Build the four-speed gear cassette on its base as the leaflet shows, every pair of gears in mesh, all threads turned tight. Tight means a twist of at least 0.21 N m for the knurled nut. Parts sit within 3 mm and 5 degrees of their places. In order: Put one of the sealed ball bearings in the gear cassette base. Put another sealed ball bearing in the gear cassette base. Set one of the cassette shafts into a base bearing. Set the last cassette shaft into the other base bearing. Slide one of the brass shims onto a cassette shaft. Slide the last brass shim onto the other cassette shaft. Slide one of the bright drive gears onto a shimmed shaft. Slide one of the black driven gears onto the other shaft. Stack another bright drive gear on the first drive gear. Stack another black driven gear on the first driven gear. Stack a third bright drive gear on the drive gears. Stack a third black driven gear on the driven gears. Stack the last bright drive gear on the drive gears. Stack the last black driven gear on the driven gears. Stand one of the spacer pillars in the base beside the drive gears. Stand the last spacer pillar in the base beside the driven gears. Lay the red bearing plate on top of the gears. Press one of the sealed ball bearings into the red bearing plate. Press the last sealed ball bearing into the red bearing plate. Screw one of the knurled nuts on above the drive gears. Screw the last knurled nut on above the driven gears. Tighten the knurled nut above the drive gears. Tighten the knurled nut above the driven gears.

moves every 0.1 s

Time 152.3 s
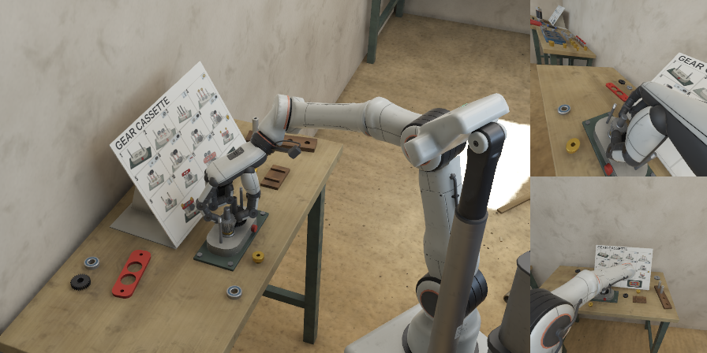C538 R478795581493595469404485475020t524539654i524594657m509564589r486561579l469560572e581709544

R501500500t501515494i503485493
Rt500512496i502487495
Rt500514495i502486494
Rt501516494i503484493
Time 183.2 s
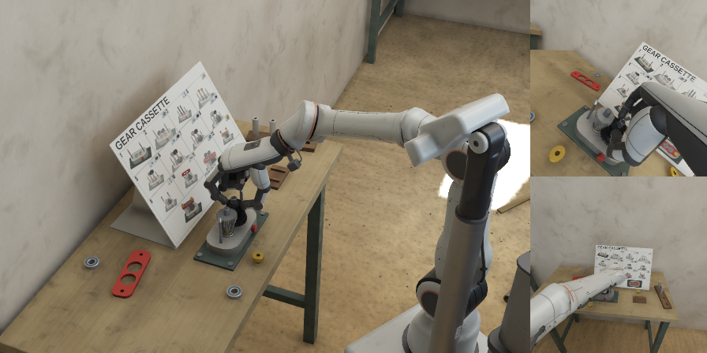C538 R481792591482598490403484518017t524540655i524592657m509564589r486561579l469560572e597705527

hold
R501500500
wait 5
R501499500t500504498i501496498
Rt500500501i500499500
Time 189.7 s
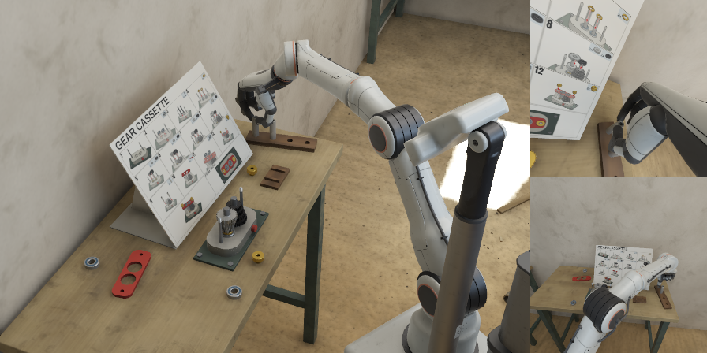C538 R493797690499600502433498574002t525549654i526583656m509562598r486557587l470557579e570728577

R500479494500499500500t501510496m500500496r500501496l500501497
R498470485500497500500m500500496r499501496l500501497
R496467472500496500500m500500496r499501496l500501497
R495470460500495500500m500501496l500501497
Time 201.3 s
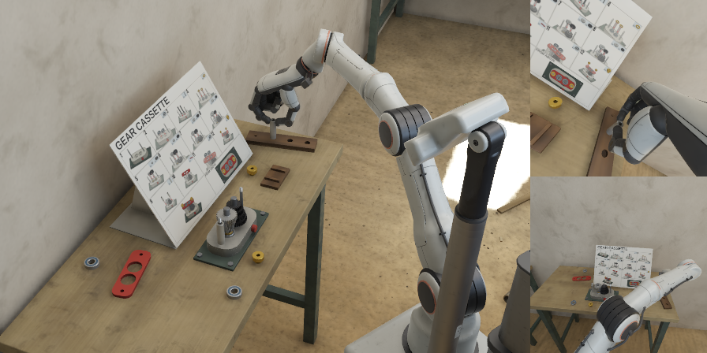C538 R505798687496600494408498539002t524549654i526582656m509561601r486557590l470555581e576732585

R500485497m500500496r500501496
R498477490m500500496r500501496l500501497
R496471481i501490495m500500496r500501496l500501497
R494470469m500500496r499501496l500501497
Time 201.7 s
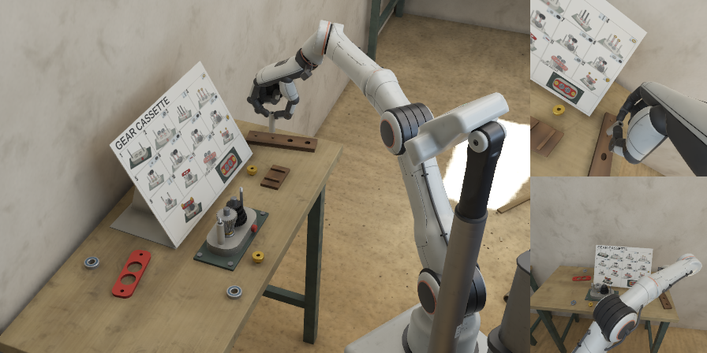C538 R505790685495600494408498540001t524549654i526582657m509561595r486558585l470557576e577729582

R492474459m500501496r499501497l500501497
R490478453
R489481452m500502498r500502498l500501498
R489484453
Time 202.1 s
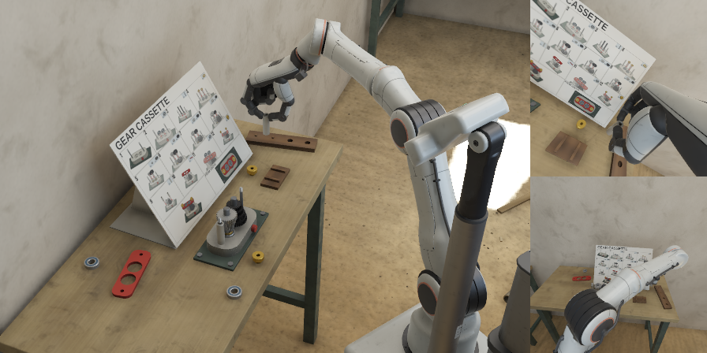C538 R500779664495600495408498540002t524549654i526582656m509563590r486559581l469559573e580717565

R490486452
R490487452
R490487451499500500500
R489489450t502510496r499501499
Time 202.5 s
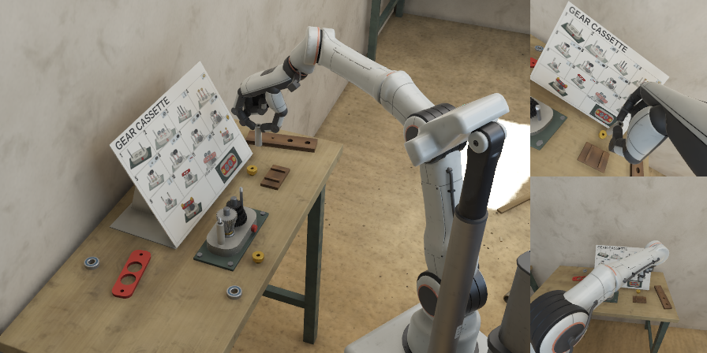C538 R495773643495600495408498540003t524549654i526582656m509563589r486560580l469559572e584710549

R489490451
R490491452
R490492451
R490493451
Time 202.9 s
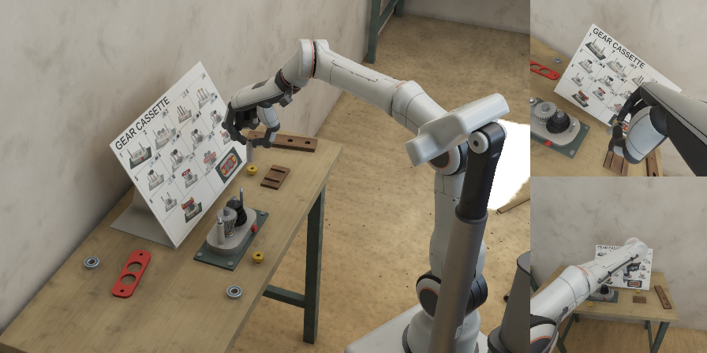C538 R490770621495600495408498540003t525549654i526582656m509563589r485561579l469559572e590706535

R490495452
R491499459
R494502469
R497505483498500500500
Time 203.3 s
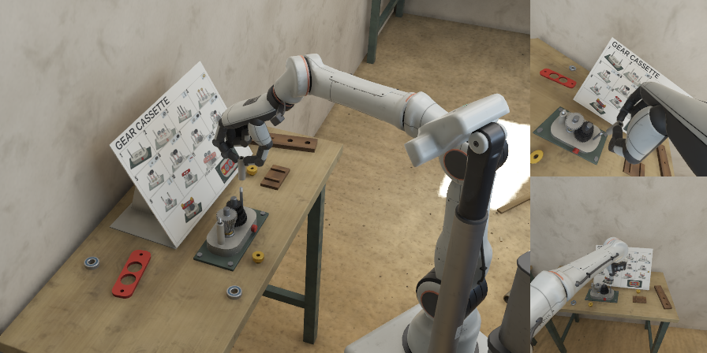C538 R486769605496600495408498540003t525549654i526582656m509563589r485561579l469559572e596705527

R500507494
R501506499
hold
hold
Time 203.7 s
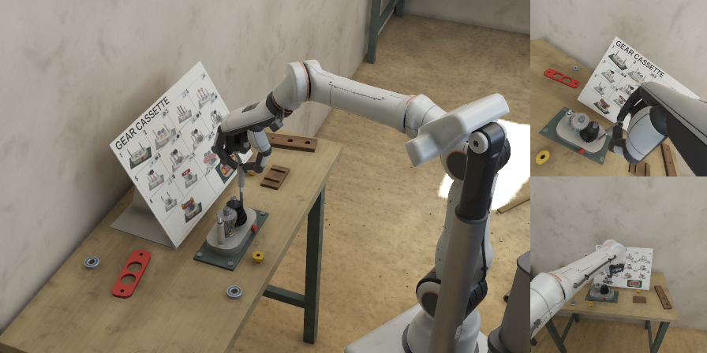C538 R485772602496600494408499540003t525549654i526582656m509563589r485561579l469559572e597705527

hold
hold
hold
hold
hold
hold
R501499501
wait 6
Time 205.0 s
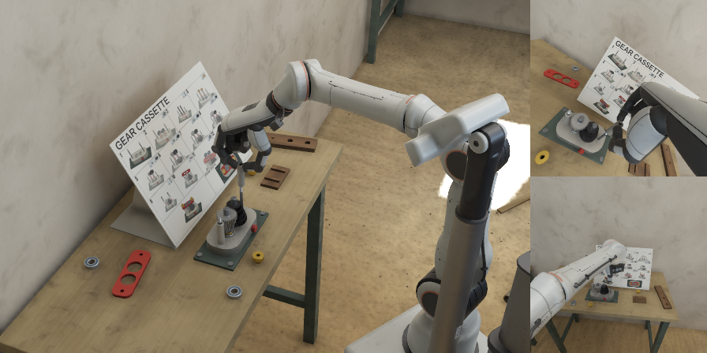C538 R485772602496600494408499540003t525549654i526582656m509563589r485561579l469559572e596705527

R501503499501499500500
R501506499502499500500
R501507499
R501509500
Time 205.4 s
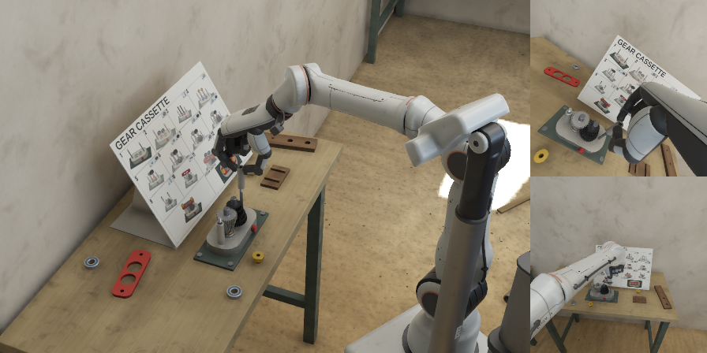C538 R485774602496600495408498539003t525549654i526582656m509563589r485561579l469559572e597705527

R501516500
R501523500
R501526500
R501526500
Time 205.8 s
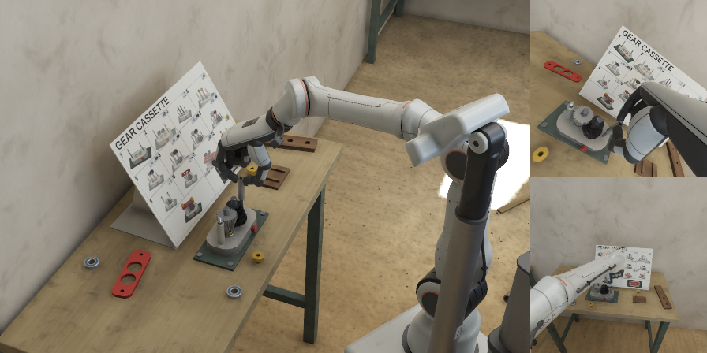C538 R485784602496600495408498539003t525549654i526582656m509563589r485561579l469559572e596705528

R501523500
R502520500
R502513500
R501507500
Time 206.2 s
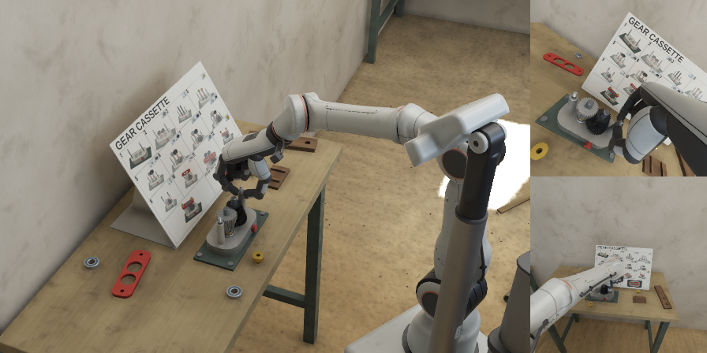C538 R485793602496600495408498539003t525549654i526582656m509563589r485561579l469559572e595706529

R501503500
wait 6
R501499500t501505498i501495498
Rt500499500i500499500
Ri500501500
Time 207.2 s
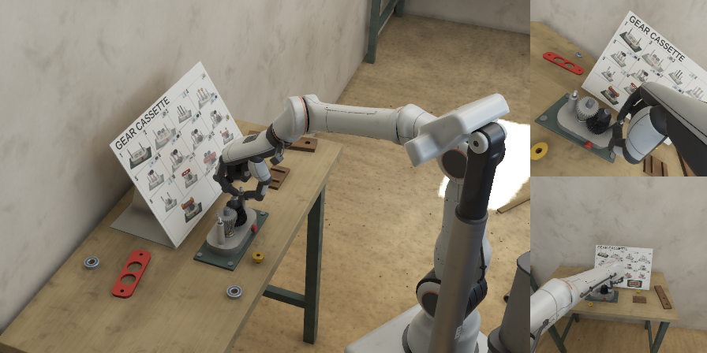C538 R485793602496600495408498539004t525548654i526583657m509563589r485561579l469559572e595706529

R501497500t500499500i500501500
R501492500t500498500i500502500
R499485498t500497500i500502500
R488478490501499500500t500491500i499510499m500499506r500500504l501498505
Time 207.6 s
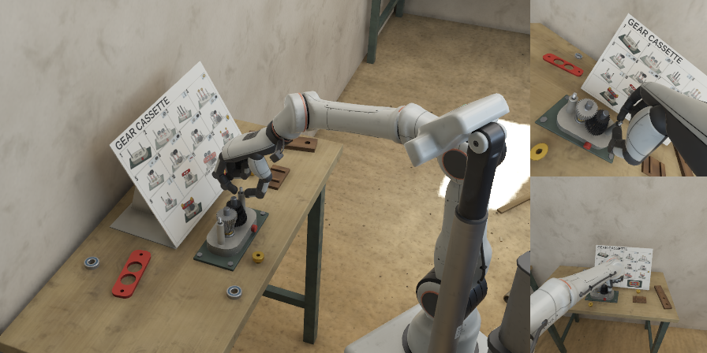C538 R485790602496600495408498539007t525546654i525585657m509563589r485561579l469559572e595706528

R475474481501498500500t499487501i498514500m500498510r500498505l500498504
R465477472501497500500t498487503i498514501m500498510r500497509l501498508
R460483468501497500500t498493502m500500508r500498507l501499505
R458489467500497500500m500501506r500500505
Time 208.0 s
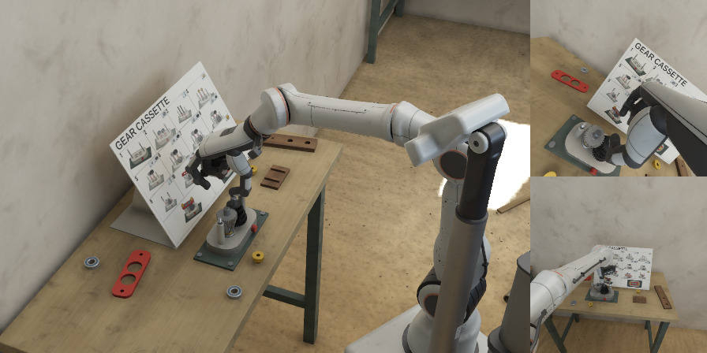C538 R473781593496600497407498536028t523532656i523600657m509561600r486558588l469556579e592706530

R457493467500497500500i500501501r500500503l501500502
R456497466501498500500r500500503l500500502
R457501466501498501500l500500503
R457505466500497501500r500499502
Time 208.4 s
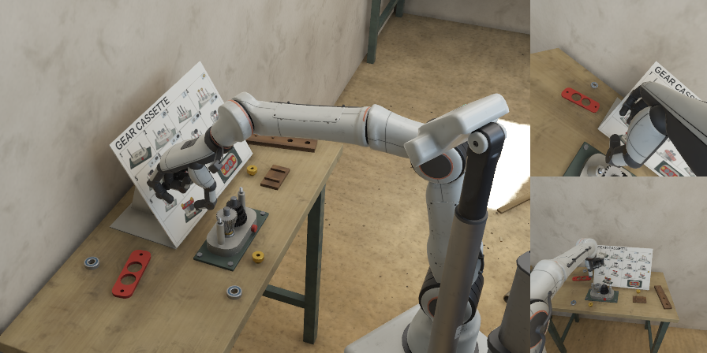C538 R451779576498600499405499532030t523531657i523602658m509562605r486558592l469556583e581707533

R458510468500497501500
R459517469500497501500r500500501l501499501
R462523470501497501500
R467532474501497501500
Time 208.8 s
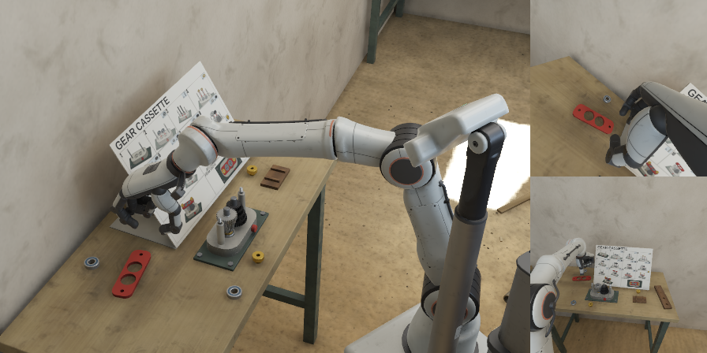C538 R432787563499600500404500528030t523531657i523602658m509562605r486557594l470555585e566712533

R472539479500497501500
R481544486500497501500
R489543492
R496533497500499502500
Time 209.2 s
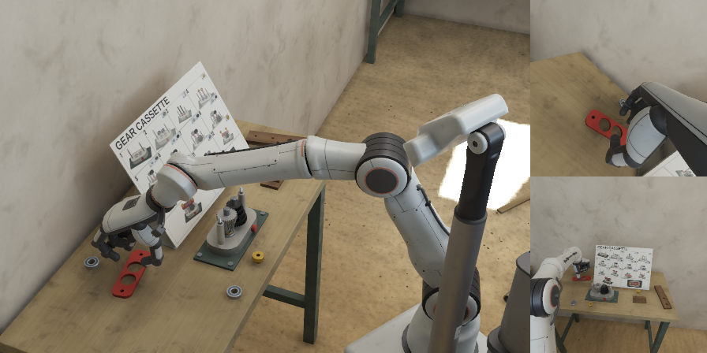C538 R423805555500600500403500524030t523531657i523602658m509562605r486557594l470555585e556717534

R500521500
R502508501
hold
hold
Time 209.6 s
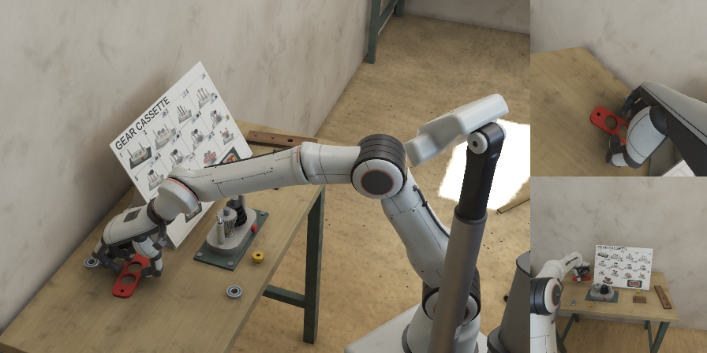C538 R422811555499600500403499524030t523531657i523602658m509562605r486557594l470555585e555717534

hold
hold
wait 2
R501502501
R501505501
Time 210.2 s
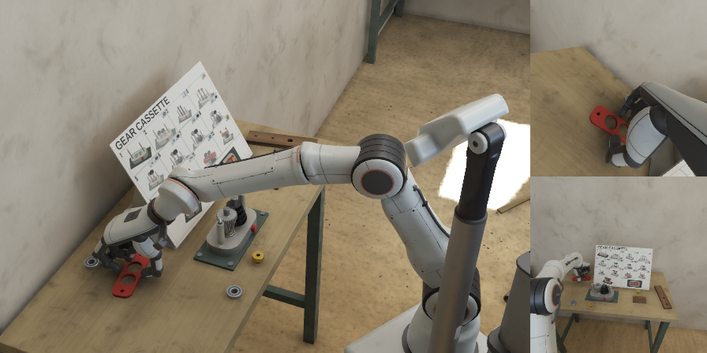C538 R422811556499600500403499524030t523531657i523602658m509562605r486557594l470555585e555717534

hold
R501500500
R501499500
hold
Rt501503498i500497498
R501500500t501505498i500495498
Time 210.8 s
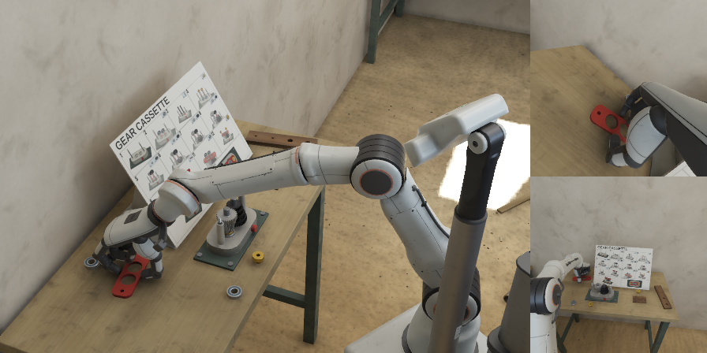C538 R422812556499600500403499524029t523531656i523601658m509562605r486557594l470555585e554718534

hold
R501500500i501495500
Rt500497501i501495500
Rt499499501i500498499
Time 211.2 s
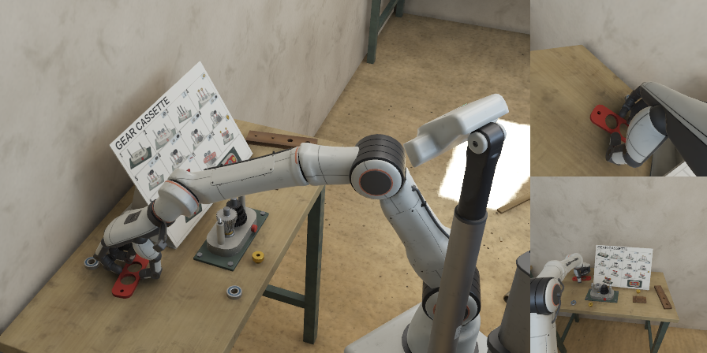C538 R422812556499600500403498524024t523534655i524596657m509562605r486557594l470555585e554718534

Rt500502500i500498498m500500498r500500497l500501498
Rt501506498i501496499m500500496r500500496l501501497
Rt501506498m500500495r500500496l501501496
R501498500t501506498i501494499m500500496r500501496l501501497
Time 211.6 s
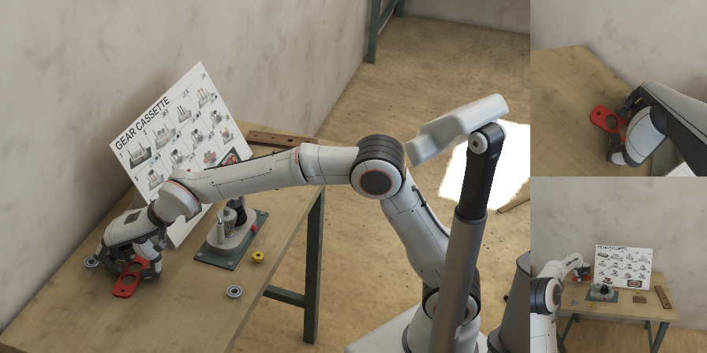C538 R422812556499600500403499524024t524534655i524596657m509562601r486557590l470556582e554718534

Rt500507498m500500497l500501497
R501498500i501493498m500500497r500501497l500500497
Rt501508497m500500497r500501497l500500498
R501496500t501509497i501492497m500500497r500501497l500500498
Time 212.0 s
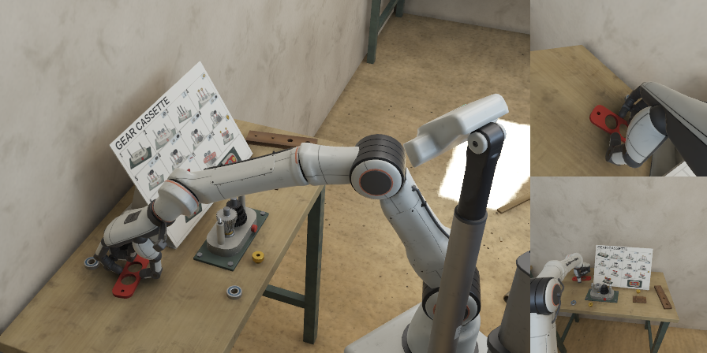C538 R422812556499600500403499524024t524534655i524596657m509562597r486558587l470557578e554718534

R501494499
R502489500t500510497i501490496m500501497r500501497l501501498
R502483500
R506470503500501500500
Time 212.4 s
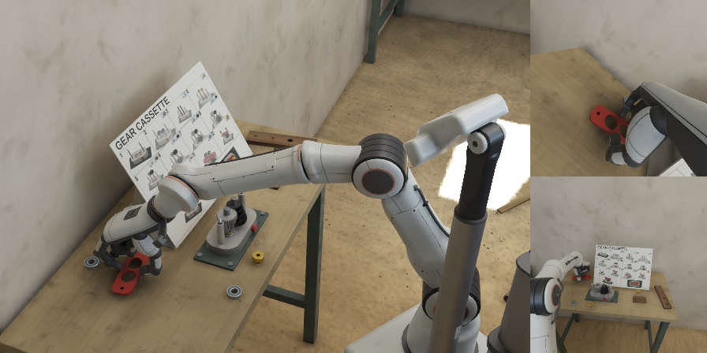C538 R422808556499600500403499524024t524534655i524596657m509563593r486559583l470558575e555717534

R512460506500502500500t501512496i502489495m500500498r499501498l500501498
R521456511500503500500
R529459515500503500500i502488495m500500497r499501497l500501498
R536464519499503500500
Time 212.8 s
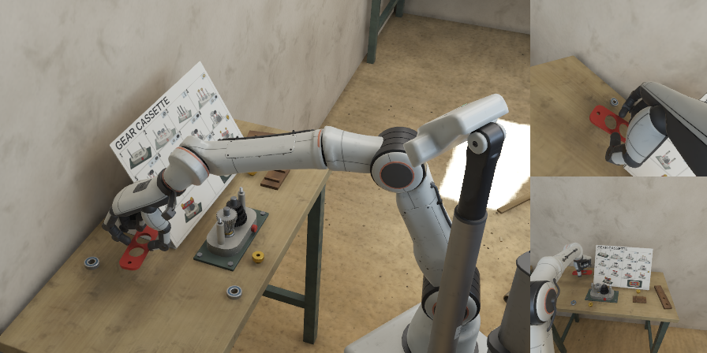C538 R429793559498600501404498527024t524534655i524596657m509563591r485560581l469559574e565712533

R541469522499503499500
R544476524500503499500
R546481525500503499500
R547485526499504499500
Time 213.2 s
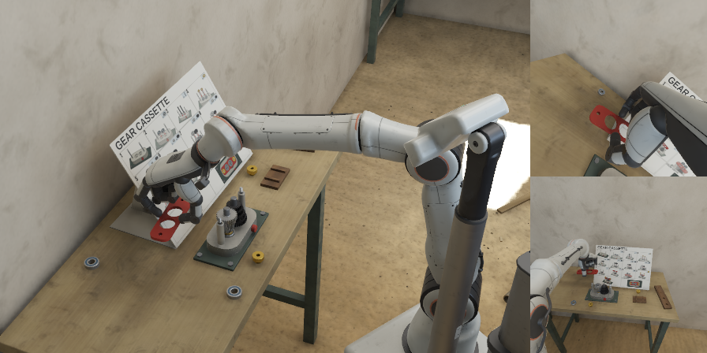C538 R449780570497600500405497532025t524534655i524596657m509563589r485560580l469559573e581707531

R547489527499504499500
R548493527500503499500
R548497526500503498500
R543501523500503498500
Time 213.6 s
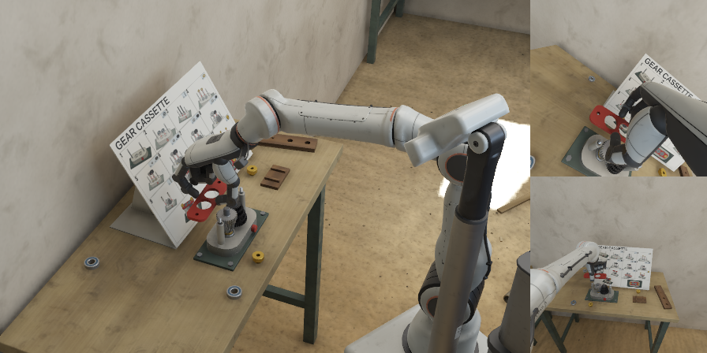C538 R467777580497600499407497537025t524534655i524596657m509563589r485560580l469559573e595705527

R534505519
R521509512500501499500
R509510505
R503507501
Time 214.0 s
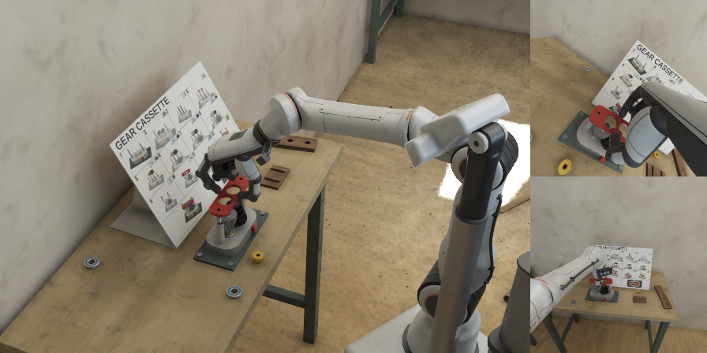C538 R479780587497600498408498539025t524534655i524596657m509563589r485560580l469559573e600705524

hold
hold
hold
hold
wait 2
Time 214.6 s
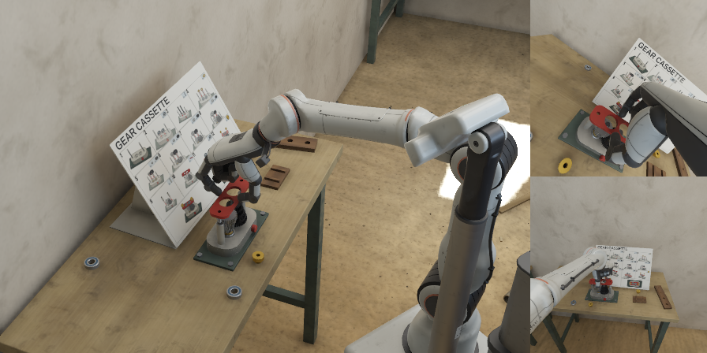C538 R479781587498600499408499539025t524534655i524596657m509563589r485560580l469559573e600705524

R501503501499500501500
R500507502498499502500
R501508502
R502507501
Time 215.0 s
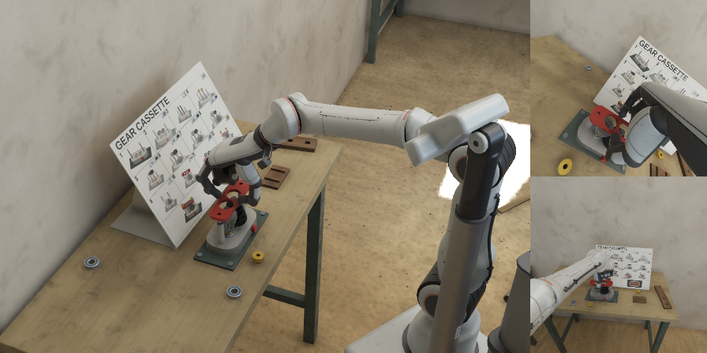C538 R479784587496600497408498538025t524534655i524596657m509563589r485560580l469559573e599705525

R501507500
R501507500
R501508500
R501507500
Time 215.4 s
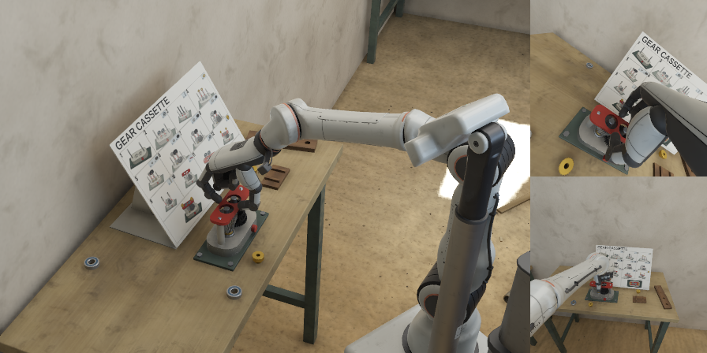C538 R479788587496600497408498538025t524534655i524596657m509563589r485560580l469559573e599705525

R501504500
hold
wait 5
R501499500t500506498i501494498
R501498500t500500499i500499500l500500501
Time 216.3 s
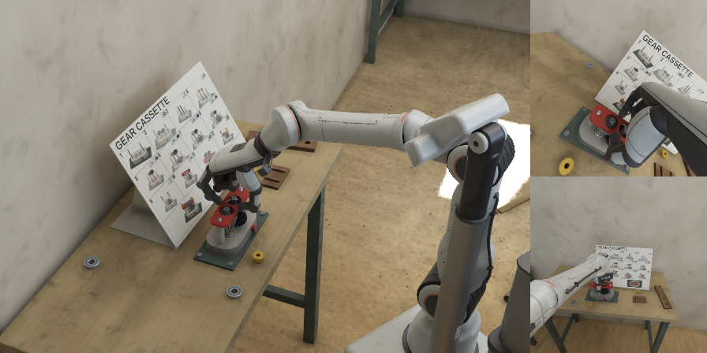C538 R479788587496600497408498538025t524534655i524596657m509563589r485560580l469559573e599705525

Rt500499500i500501500l500500501
R501497500t500498500i500502500l501500500
R501492500t500497500i500503500l501500500
R501488498t499497502i499505501m500499506r500498505l500499502
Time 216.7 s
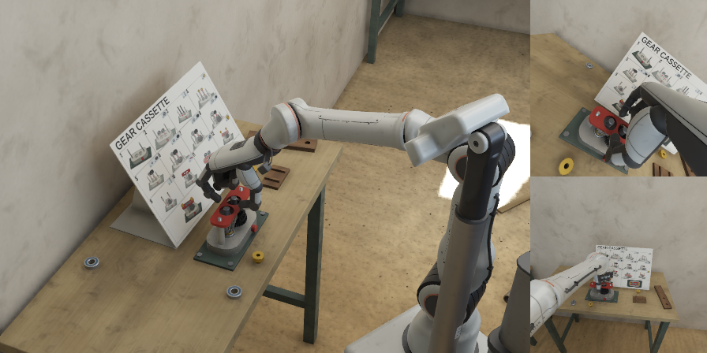C538 R479787587496600497408498538028t524532655i524598657m509563589r485560580l469559573e599705525

R502485490t499499501i499504500m500498510l501497507
R503485478m500498510r501496506l501498504
R503492465m499500508r501499508l501498506
R504501455501500499500m499501506r500500506l501499506
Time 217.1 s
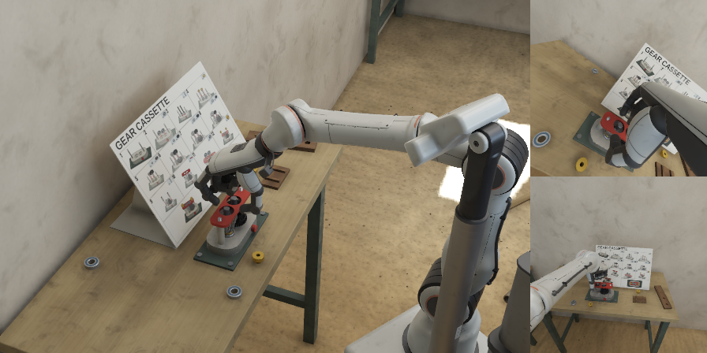C538 R479782578496600497408497538030t523531656i523602657m509561601r486556588l469556579e604706522

R504509452r500501505l501499505
R504514453r500500503
R504520455500501499500t500501500
R504523457
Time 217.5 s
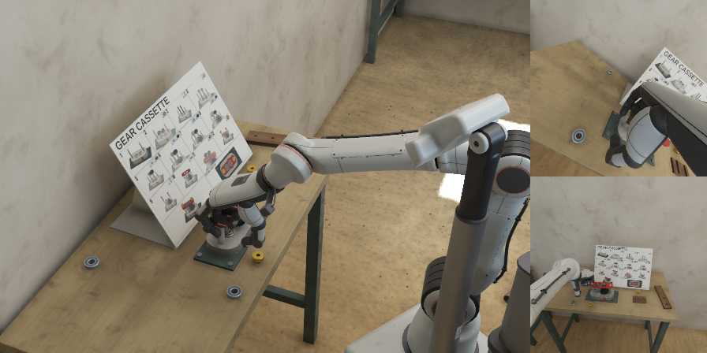C538 R481788557497600500408498539030t523531656i523602657m508562605r486557593l470555584e613707521

R504529460500500499500
R503533465
R502535475500500500500
R502534484
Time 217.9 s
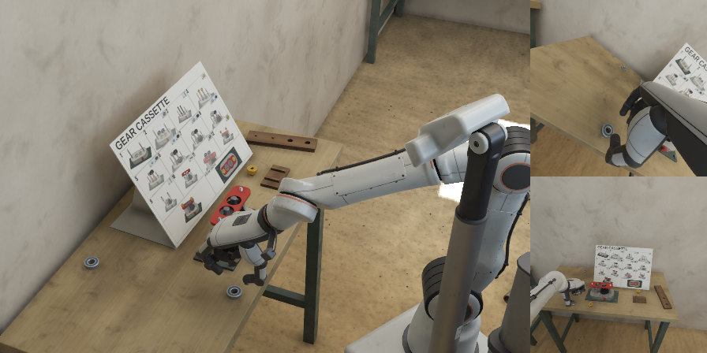C538 R482802542498600501408498539029t523531656i523602657m508562605r486557594l470555584e614707524

R502525492
R501516498
R501507500
R501502501500501500500
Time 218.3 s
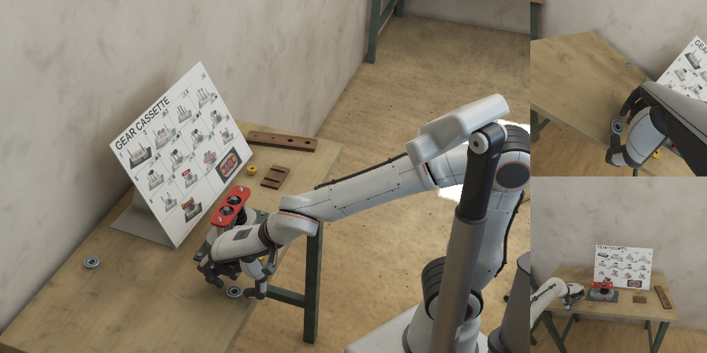C538 R482810540498600501408498539029t523531656i523602657m508562605r486557594l470555584e611706525

hold
hold
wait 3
R500500501t501505499i501495499
R500501501500499500500
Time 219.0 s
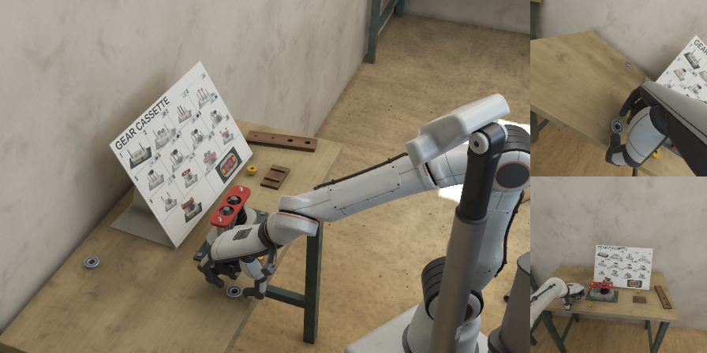C538 R482810540498600501408498540025t524534655i524599657m508562605r486557594l470555584e611706525

hold
R501501501i500495500
R501502501t500504499i500495500
R501503501i500495500
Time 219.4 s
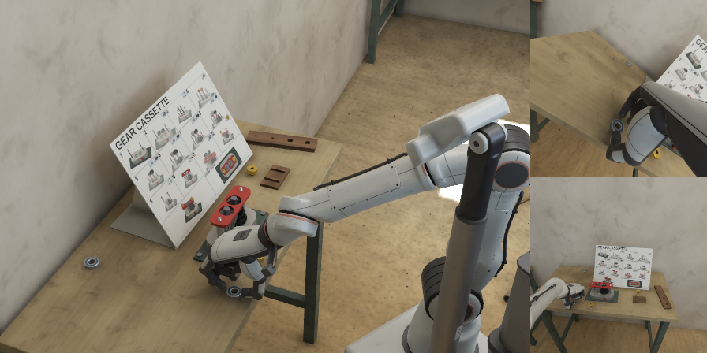C538 R482811541498600501408498539018t524538654i524594657m508562605r486557594l470555584e610706525

Rt501504500i501495500
R501501500i501495500
R501500500t500502500i500495500
Rt499500500i500499500
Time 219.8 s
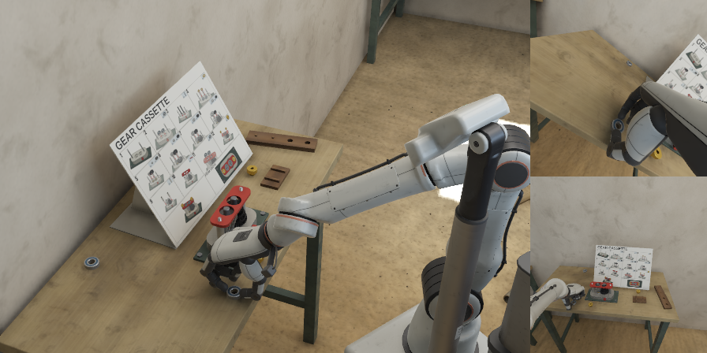C538 R482812541498600501408498539014t524540655i525590657m508562605r486557594l470555584e610706525

Rt500501499i500497499r500500499
R501499501t501504498i501495497m500500496r500500496l500501497
Rt501507497i501493496l501501496
R500498500i501493497m500500495r500500496l501501496
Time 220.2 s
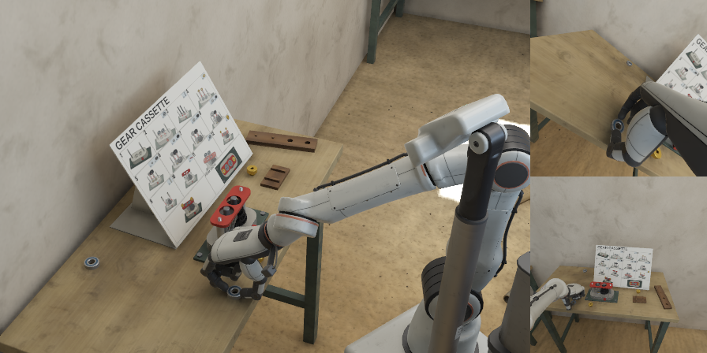C538 R482812541498600501408498539014t525540655i525589656m509562601r486557590l470556581e610706525

R500497500t500509497i501492497m500500496r500500496l501501496
Rm500500496r500500496
R501497501t500506498i501494498m501500496r500501496l500501497
R501495501t501504499i501496499m501500496r500501496l500501497
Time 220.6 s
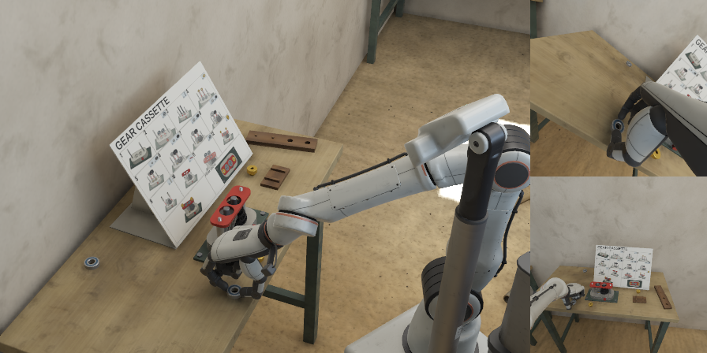C538 R482811541498600501408498539014t524540655i525589657m509562595r486558585l470558576e610706525

R501491501m500500496l500501497
R500485502t500504498m500501497r499502498
R499473509
R499464517
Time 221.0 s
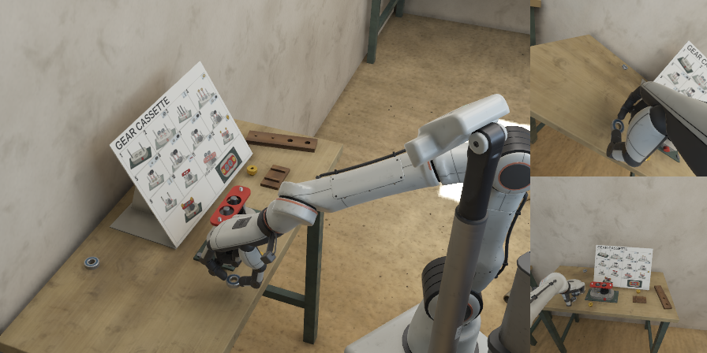C538 R481802543498600501408498539015t524540655i525589657m509563592r486559582l469558574e613707524

R498461527499500499500t500505499
R496463536
R495467542t500505498i500495497r500501499
R495471545t501506497i501494497m500501498r500502498l500501499
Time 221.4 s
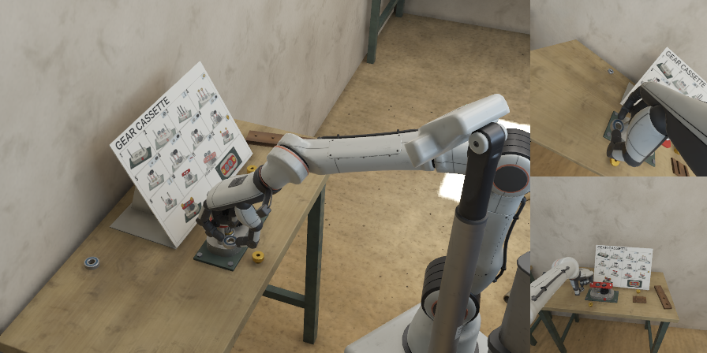C538 R480788557499600500408499539015t524540655i525589657m509563592r486560582l469558574e612707522

R495475548t501507497i501493497
R495480548l500500499
R496487542t500509497i501492497m500500499r499500499l500500499
R496495535
